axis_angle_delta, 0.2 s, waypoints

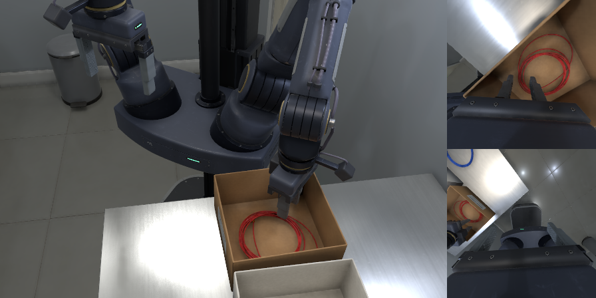R 374 47 304, 0 0 -100, 0 -100 0, 110. L 301 355 53, 0 0 -100, 99 -15 0, 35. Camera 826 470 698, -65 -32 -69, -45 89 1

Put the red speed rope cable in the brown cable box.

right position: 0.0 0.0 0.0; rotation: 0.65 -0.76 0.00 0.1
left position: 0.1 -0.1 9.1; rotation: 0.14 -0.31 -0.94 0.1
